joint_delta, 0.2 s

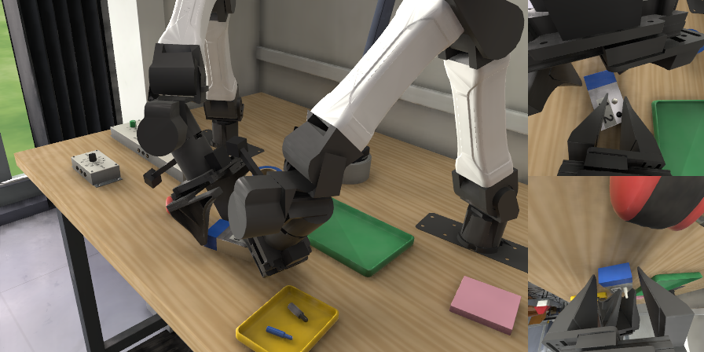R joints 35 23 101 43 59 -65, 353 -30 21, -14 53 -84, -97 -24 1, 68. L joints 24 21 115 36 51 103, 331 22 39, -17 -62 -77, -97 26 0, 26. Camera 783 451 445, -67 -58 -46, -66 75 2

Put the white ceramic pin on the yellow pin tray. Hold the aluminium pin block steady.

R500500500495500499500 L500500500499500501501
